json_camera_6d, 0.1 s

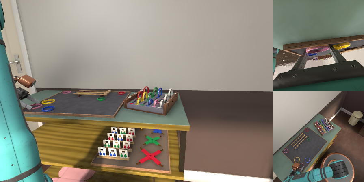R -591 79 863, 80 55 23, -9 -26 96, 73. Camera 314, -3 -96 -27
{"arm": {"position": [-0.591, 0.079, 0.863], "rotation": [-0.591, 0.791, 0.160, -0.094, -0.264, 0.960], "gripper": 0.073}}

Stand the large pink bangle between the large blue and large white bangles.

{"arm": {"position": [-0.587, 0.071, 0.861], "rotation": [-0.595, 0.787, 0.161, -0.094, -0.267, 0.959], "gripper": 0.071}}
